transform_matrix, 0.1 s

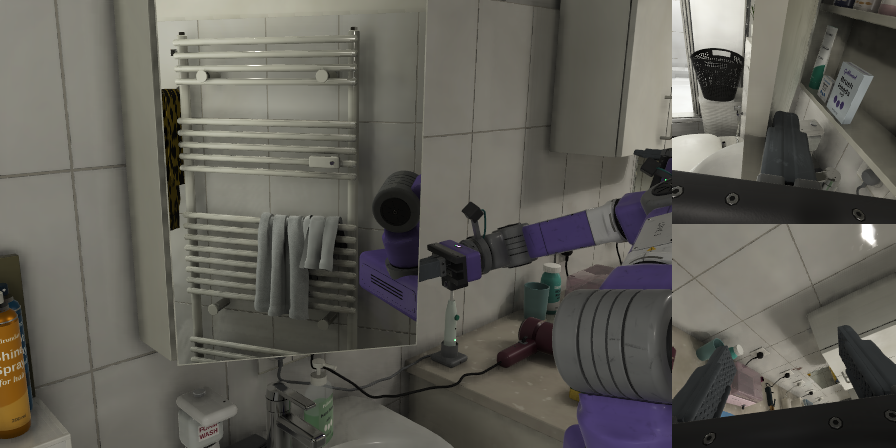R 648 -81 1339, 96 27 -4, 12 -27 96, 94. L 410 380 1213, -41 90 -13, 91 41 0, 0. Camera -581 442 1530, 97 5 -23, 5 -100 0
right matrix: -0.251 0.118 0.961 0.648 0.923 -0.271 0.274 -0.081 0.293 0.955 -0.041 1.339; gripper: 0.094
left matrix: -0.054 0.911 -0.410 0.410 0.118 0.413 0.903 0.380 0.992 0.001 -0.130 1.213; gripper: 0.000

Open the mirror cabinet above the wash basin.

right matrix: -0.293 0.040 0.955 0.655 0.870 -0.404 0.284 -0.085 0.397 0.914 0.083 1.331
left matrix: -0.085 0.906 -0.414 0.357 0.175 0.423 0.889 0.366 0.981 0.003 -0.194 1.219
